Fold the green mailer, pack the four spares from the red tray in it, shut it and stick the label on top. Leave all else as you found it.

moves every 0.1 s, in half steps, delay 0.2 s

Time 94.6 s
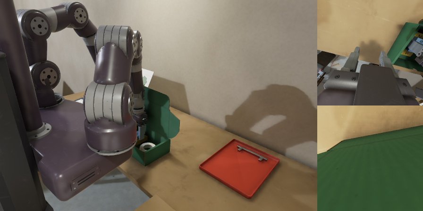C524 R479643470500600500570500429049e477527433 L440625492500600500579500438056e422506462

hold
R500460500 L499496498
R500424496 L499494498
R496414477500498500500 L501492497
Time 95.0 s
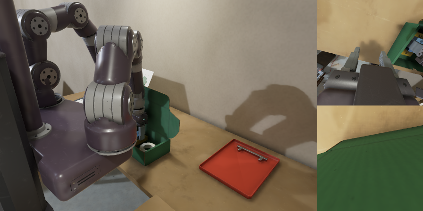C524 R479642470500600500570500429049e477525432 L440625492500600500579500438056e422506462

R488426453500496500500 L500490496
R483442429500494500500 L501490497
R485452409498490501500 L501492497
R514460403497480499500 L501494497
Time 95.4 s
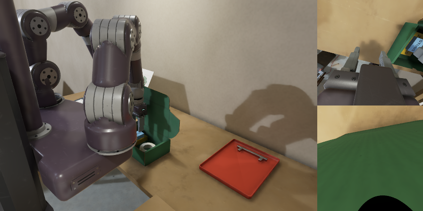C524 R478626464500600501571501430049e476510423 L440623492500600500579500438056e421505462

R549466406497468499500 L499492498
R573478412497460499500 L501492497
R585490417499458498500 L501492497
R596496427499454498500 L501494497
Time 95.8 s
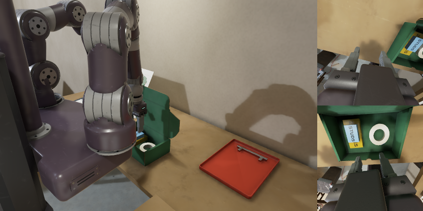C524 R483619445500600500582501443049e480500410 L440622492500600500579500438056e421504461

R604498436499450498500 L499494498
R610498442498444497500 L499492498
R611498443498440497500 L499492498
R608498447498434497500 L499492498
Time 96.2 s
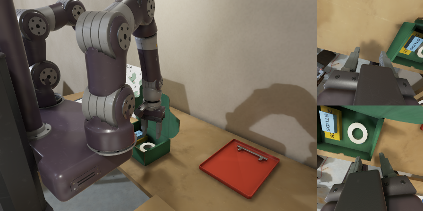C524 R503618431499600501597501474049e492498403 L440621491500600500579500438056e421504461

R604498456498430497500 L499492498
R596498473498428497500 L499492498
R588498492500430496500 L499494498
R569502515500440496500 L500494500
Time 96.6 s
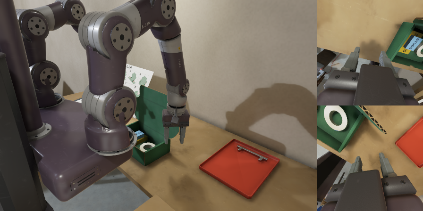C524 R524618422498600500598501521049e504500398 L440619491500600500579500438056e420503460

R549506536498458497500 L497492499
R530516554499500498500 L497492499
R517524564501542497500 L497492499
R510530568502566499500 L499492498
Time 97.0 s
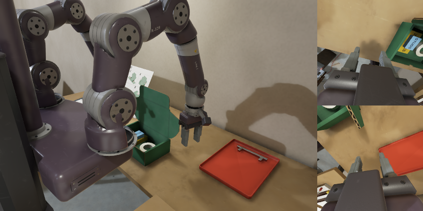C524 R538619427499600500584501554049e510505402 L440618491500600500579500438056e420502459

R508528565502568499500 L499494498
R504518542502544499500 L499496498
R500506516502518499500
hold
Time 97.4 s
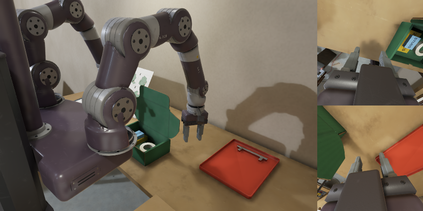C524 R540625440500600499599500515049e512512411 L441617492500600500579500438056e420501459

hold
hold
R499498498
B504499502
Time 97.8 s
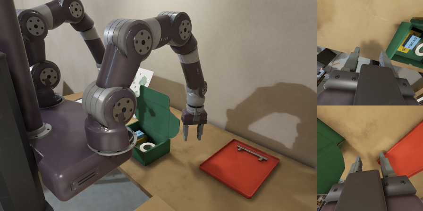C524 R540625441500600500599500511049e512512411 L440617491500600500579500438056e420501459

B516498506
B531496511
B543495516
B548495518
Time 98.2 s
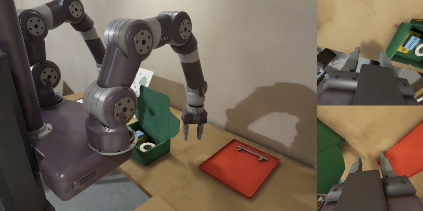C524 R542625444501600501599499513049e516512417 L441616493501600500579500439056e423501463

B544495516
B532496512
B515498506
hold
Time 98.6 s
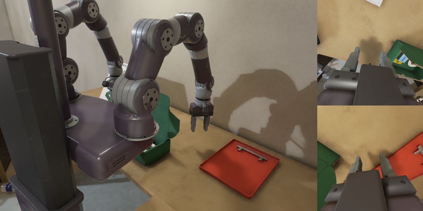C524 R554626465500600499599500517049e527512433 L451618510500600499582500443056e432501475

hold
hold
hold
hold
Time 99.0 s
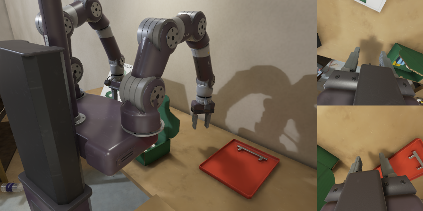C524 R553625465501600500598499518049e528512434 L450616509501600500582500443056e432501476

hold
hold
hold
hold
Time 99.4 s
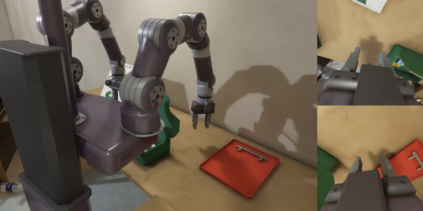C524 R554625466500600500598500518049e528512434 L451617510500600500582500443056e432501476

hold
R546506487500486500500
R590510472500474500500
R613514463500468500500
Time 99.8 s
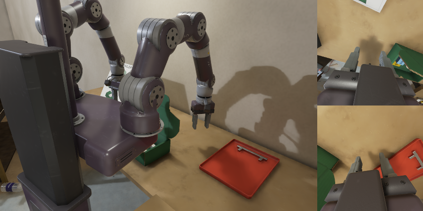C524 R554625466500600500598500519049e530513434 L451617510500600500582500443056e432501476

R613514463499466498500
R613512463499466498500
R611512464501466497500
R611512464501468497500
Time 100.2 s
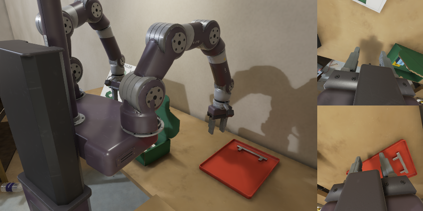C524 R577628459499600500591501541049e543521429 L451617510500600500582500443056e432501476

R611514464501468497500
R614514465499466498500
R605512465499468498500
R566506477501480497500
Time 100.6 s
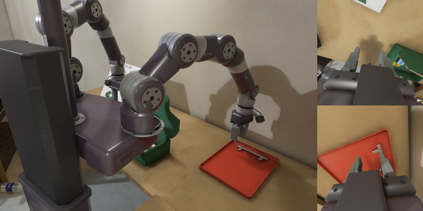C524 R601631452499600500579501561049e556533424 L451617510500600500582500443056e432501476

R524502490
R502496499500498496500
hold
hold
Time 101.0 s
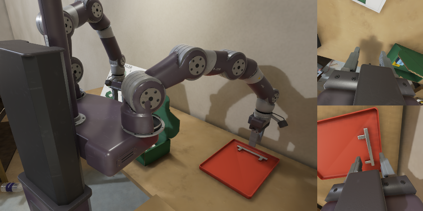C524 R612633448499600500571501570049e560539422 L451617510500600500582500443056e432501476

hold
hold
R498498501
hold
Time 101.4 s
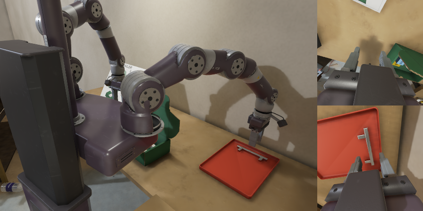C524 R612633448500600500571500570049e559539423 L451617510500600500582500443056e432501476

R497496502
hold
hold
hold
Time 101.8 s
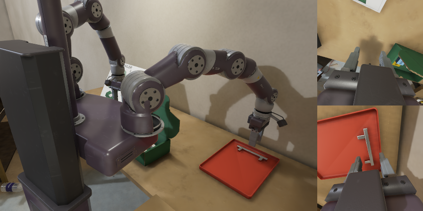C524 R612633448500600500571500570049e559539423 L451617510500600500582500443056e432501476

R495530499500500500483
R493560500500502500481
R493570500
R497558499
R497534499
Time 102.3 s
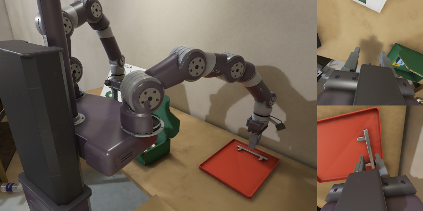C524 R612641449500600500572500570030e560547423 L451617510500600500582500443056e432501476

R497512499
R497500499
hold
hold
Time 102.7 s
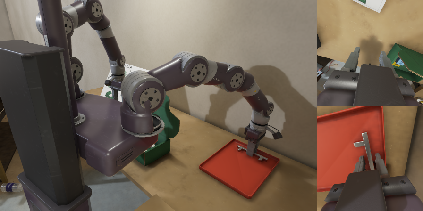C524 R612647449500600500572500570030e561551424 L451617510500600500582500443056e432501476

R499496498500500500479
hold
hold
R498498501
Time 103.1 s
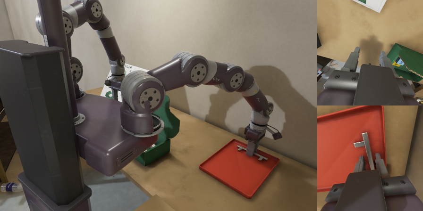C524 R612647448500600500572500570011e561551424 L451617510500600500582500443056e432501476

hold
R497498499500500500497
hold
hold
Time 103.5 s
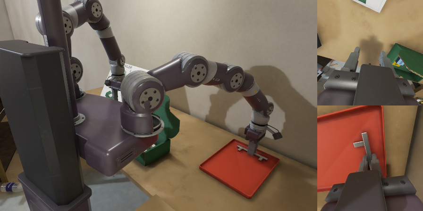C524 R612647449500600500572500570011e561551424 L451617510500600500582500443056e432501476

hold
hold
R496498498
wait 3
R497454499
R497418499
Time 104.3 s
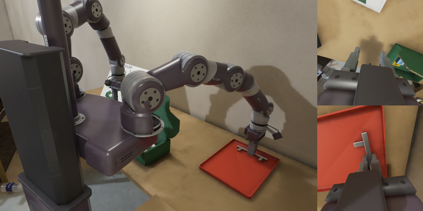C524 R612647448500600500572500570011e561551424 L451617510500600500582500443056e432501476

R498430501
R497470499
R497492499
hold
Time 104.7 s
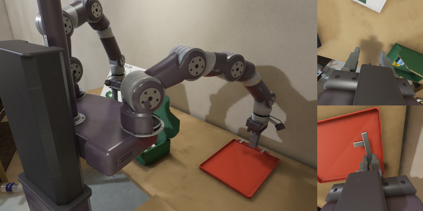C524 R611636448500600500572500570011e560541423 L451617510500600500582500443056e432501476

hold
B499500499
B493504494
B480510485
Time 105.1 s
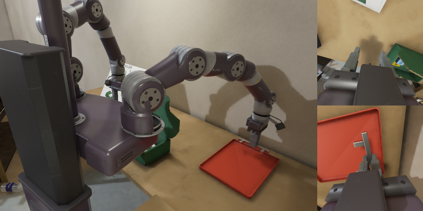C524 R611636448500600500572500570011e559541423 L451617510500600500582500443056e432501476

B466518474
B455524466
B450528461
B449528460
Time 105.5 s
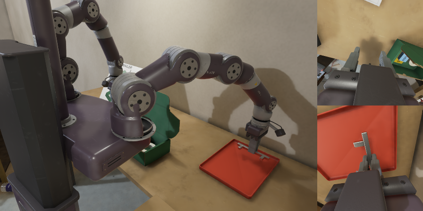C524 R602636431499600500576501565011e548540409 L446617503500600500578500438056e424501470

B452526462
B461521469
R504502502 B473514478
B487507489
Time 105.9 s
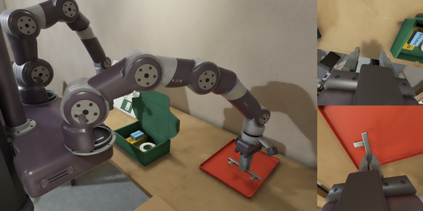C524 R582636403500600500583500556011e528541388 L435617492500600500571500430056e411502462

hold
hold
hold
hold
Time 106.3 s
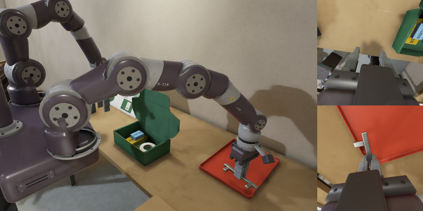C524 R580636399500600500584500554011e524541384 L434617491500600500570500428056e409501461

hold
hold
hold
hold
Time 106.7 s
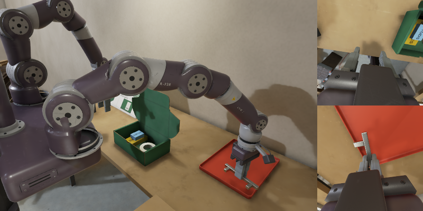C524 R579636399500600500584500555011e524541384 L434617491500600500570500428056e409501461

hold
hold
R451486511500498500500
R404478522500496500500
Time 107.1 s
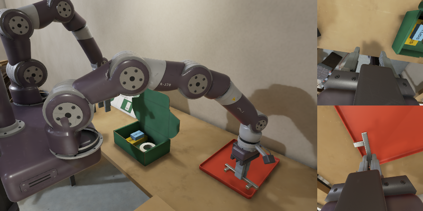C524 R580636399500600500584500555011e524541384 L434617491500600500570500428056e409501461

R377470529500494500500
R376470527500494500500
R379472528500494500500
R381476527499494503500
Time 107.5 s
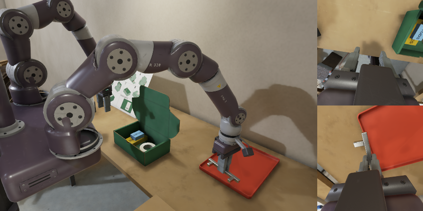C524 R558632405501600500582499558011e513524388 L434617491500600500570500428056e409501461

R382476529499494503500
R383478535501494502500
R386480543501494502500
R391484548499494503500
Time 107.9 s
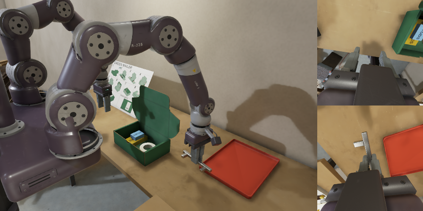C524 R534627411501600500579499561011e500512393 L434617491500600500570500428056e409501461

R397490557499494503500
R399494565501494502500
R402496575501494502500
R405498580502494503500
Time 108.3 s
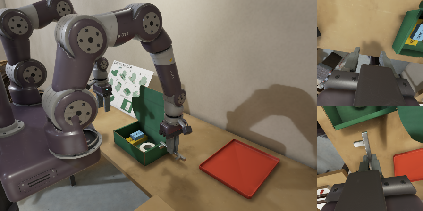C524 R513625423501600499577499564011e488507400 L434617491500600500570500428056e409501461

R406500584502494503500
R408500583501494502500
R408502583501492502500
R412508578
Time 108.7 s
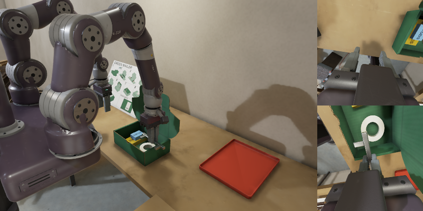C524 R494626440501600499574500567011e477508410 L434617491500600500570500428056e409501461

R433534559501496502500
R459560536501496502500
R480572514
R493568504
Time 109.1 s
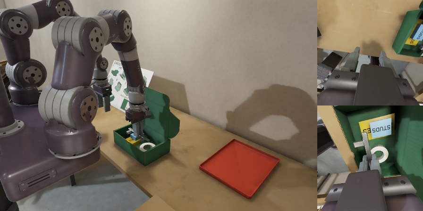C524 R480632453501600499571500570011e469515420 L434617491500600500570500428056e409501461

R499544498503500501500
R499520498
hold
R499500498500500500510
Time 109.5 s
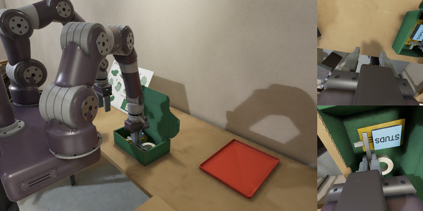C524 R480643453500600500571500570011e470523424 L434617491500600500570500428056e409501461

hold
hold
hold
hold
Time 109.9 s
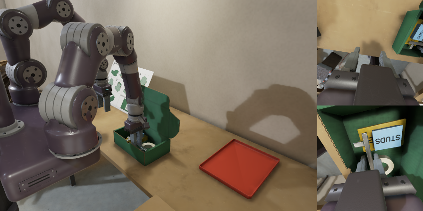C524 R479643453500600500571500570021e470523424 L434617491500600500570500428056e409501461

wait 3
R501500497
hold
hold
R501498497
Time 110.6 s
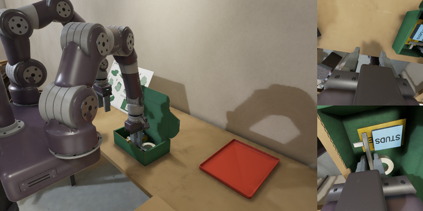C524 R480643453500600500571500570021e470524424 L434617491500600500570500428056e409501461

hold
R501492497 L503496501500504500500
R499458498 L520480509500526500500
R502420496502500499503 L537462520500550500500
R511396487 L546454526500560500500
R522386475500500500503 L546454526500562500497
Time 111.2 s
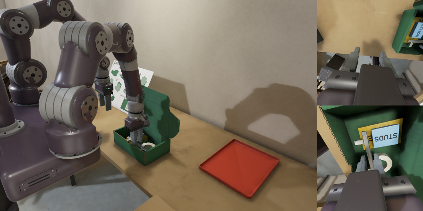C524 R480635453500600500571499570025e469517421 L438613493500600499556499417056e410500461

R537388461 L548454525502564499500
R547392451498500501504 L548456522503564501500
R553394445 L547460521501562502500
R556398446498500501505 L548462518500562500500
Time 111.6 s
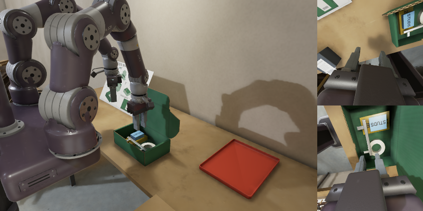C524 R487612446500600501571499570032e470500407 L448604499500600500513500401053e413499462

R560412457 L549466512502564499500
R569432471497500499507 L549470508502564499497
R584464492 L550478503500562500500
R596492513497500499506 L552486494500560500500
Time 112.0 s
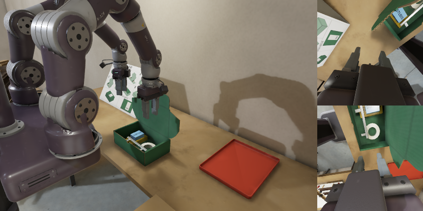C524 R499594437500600501571499570044e471490395 L458597502500600500467500406051e418499463

R606516530 L553502475500558500500
R604528538 L547512462500550500500
R567520523501500497500 L529510471501530497500
R525506506 L509502488501512497500
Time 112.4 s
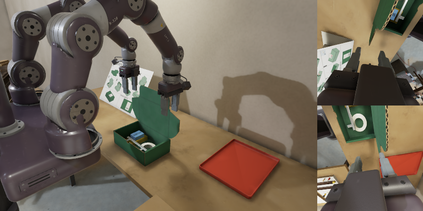C524 R520596443499600500571501570050e484498401 L469597498499600500432499427050e424502462

L495498496
hold
R498500501
hold
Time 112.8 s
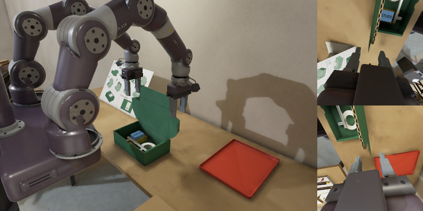C524 R523597444500600500571500570050e485499402 L470598497500600500428500431050e424502462

R500510500 L503510501
R498526501 L502528503
R497538499500500500484 L502540503500500500484
R498538501 L501540502
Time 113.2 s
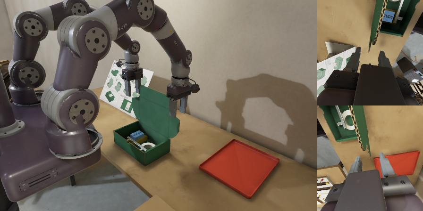C524 R523600444500600500571500570050e486501403 L471600497500600500428500431050e425503463

R496530498500508500468 L499530498500494500471
R492516495500518500500 L494514494500482500500
R484504489500544500491 L488502484500456500491
R472498484502578499500 L483498471502422499500
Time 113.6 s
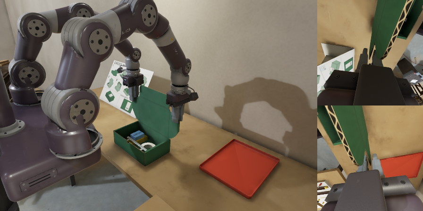C524 R523606444500600500575500566016e488504405 L471607498499600499432499427016e427507464

R462496483502602499500 L482498462499398498500
R456496489501612502500 L489498458499390498500
R453496500499616503500 L498498457499384498500
R455498511501616502500 L507498456497384499500
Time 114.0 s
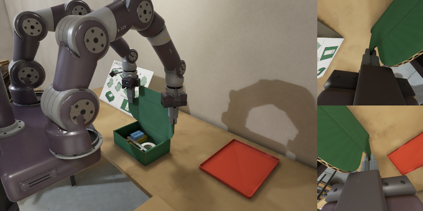C524 R516606441501600500600499505005e484501403 L468607491500600500492500400005e425504460

R457500518501614502500 L517500458497386499500
R458500527499610503500 L528500460497390499500
R466500529499598503509 L531500465498402501509
R479500527501580502500 L526498477498420501500
